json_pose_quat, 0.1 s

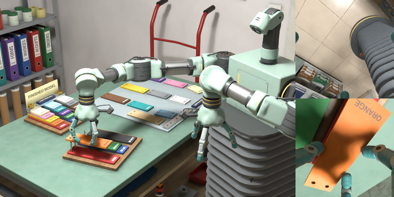R 667 -292 937, 8 6 -100, 82 57 10, 62, tips 0 -44 147, 30 21 146, -30 21 146. L 427 150 1050, 0 0 -100, 0 -100 0, 142, tips 0 82 147, 71 -41 147, -71 -41 147. Base. Camera 1285 1147 1840, -48 -77 -43, -85 53 -1
{"right": {"position": [0.667, -0.292, 0.937], "rotation": [0.020, 0.461, 0.886, 0.044], "gripper": 0.062, "thumb": [0.000, -0.044, 0.147], "index": [0.030, 0.021, 0.146], "middle": [-0.030, 0.021, 0.146]}, "left": {"position": [0.427, 0.150, 1.050], "rotation": [0.000, -1.000, 0.000, 0.001], "gripper": 0.142, "thumb": [0.000, 0.082, 0.147], "index": [0.071, -0.041, 0.147], "middle": [-0.071, -0.041, 0.147]}, "base": [0.000, 0.000, 0.000]}

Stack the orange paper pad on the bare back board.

{"right": {"position": [0.666, -0.292, 0.935], "gripper": 0.047, "thumb": [0.000, -0.037, 0.146], "index": [0.030, 0.017, 0.145], "middle": [-0.029, 0.017, 0.145]}, "left": {"rotation": [0.000, -1.000, 0.000, 0.000]}}
